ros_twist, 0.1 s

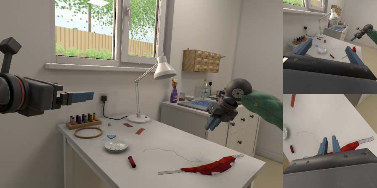R 639 -590 132, 48 -6 -87, -42 -89 -17, 16. L 723 -14 311, 44 -89 -7, -90 -43 -9, 110. Camera 281 130 380, 75 -65 -16, -65 -76 6

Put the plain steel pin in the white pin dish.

right_twist: {linear: {x: 0.026, y: 0.040, z: -0.115}, angular: {x: 0.06, y: 0.61, z: -0.30}}
right_gripper: {position: 0.016}
left_twist: {linear: {x: 0.000, y: -0.001, z: 0.000}, angular: {x: 0.00, y: 0.00, z: 0.00}}
left_gripper: {position: 0.110}
